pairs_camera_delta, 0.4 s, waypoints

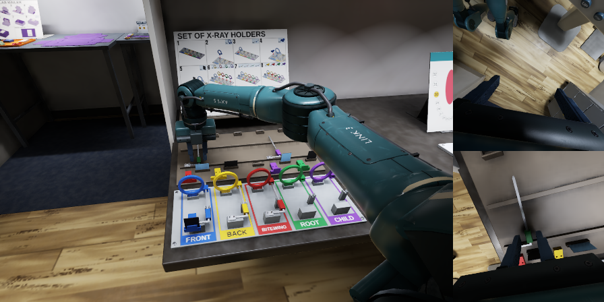R -89 17 688, 0 79 61, 99 -9 12, 30. L -455 205 95, 0 80 60, -87 29 -39, 110. Base. Head -29 37. Camera 463, 0 -80 -60

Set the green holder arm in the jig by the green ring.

R: position x=+0 y=+6 z=+4 rotation rx=+0.0 ry=+0.2 rz=-0.2 | L: position x=+0 y=+0 z=+0 | base forward=+0 left=+0 turn_left=+0.0 | head pan=+0.1 tilt=+0.0
